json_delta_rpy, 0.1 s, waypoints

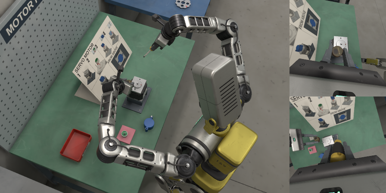R 486 -145 400, 41 7 -91, 23 -97 3, 33. L 517 15 228, 12 -70 -71, -99 -17 -1, 33. Base. Camera -2 580 1442, 29 -40 -87, -77 -64 4

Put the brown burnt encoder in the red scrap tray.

{"right": {"position": {"x": -0.3, "y": 0.0, "z": 0.3}, "grip": 0.21}, "left": {"position": {"x": 5.2, "y": 56.3, "z": -20.0}, "rotation": {"roll": 0.0, "pitch": 0.0, "yaw": 13.8}, "grip": 0.21}, "base": {"forward": -0.2, "left": 0.0, "turn_left": 0.0}}
